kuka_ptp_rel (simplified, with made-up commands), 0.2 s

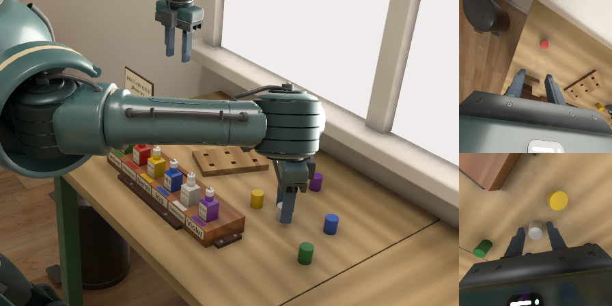R joints 97 44 -116 91 -85 68 -102, 496 -251 24, 0 0 -100, 55 83 0, 44. L joints 105 34 -106 71 -76 87 -131, 566 229 166, 0 0 -100, 23 -97 0, 40. Torso joints 367. Base. Camera -242 -943 699, 57 67 -49, 79 -61 7

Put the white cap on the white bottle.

R: PTP_REL {A1 -0.13, A2 0.03, A3 -0.03, A4 -0.02, A5 -0.10, A6 -0.13, A7 -0.01}
